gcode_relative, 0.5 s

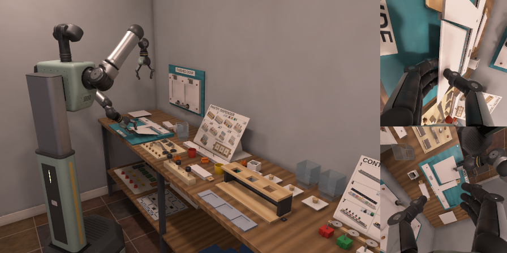R 577 -183 1281, -1 1 -100, -65 76 1, 69, tips 0 -44 145, 23 43 146, 0 42 147, -23 43 147. L 512 -114 884, 64 -37 -67, 58 -34 74, 0, tips 0 7 142, 23 -10 146, 0 -9 146, -23 -10 146. Base. Camera -1187 -1413 1619, 85 42 -32, 44 -90 0

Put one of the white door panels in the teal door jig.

T1 G91 G1 X0.0 Y0.0 Z0.0 A0.0 B0.0 C0.0 S68.2
T2 G91 G1 X-3.6 Y1.7 Z-18.4 A0.1 B0.4 C0.0 S0.0
T2 M100 (thumb) 0.0 1.5 2.7
T2 M100 (index) 0.0 0.6 -1.2
T2 M100 (middle) 0.0 0.8 -1.1
T2 M100 (ring) 0.0 0.8 -0.9
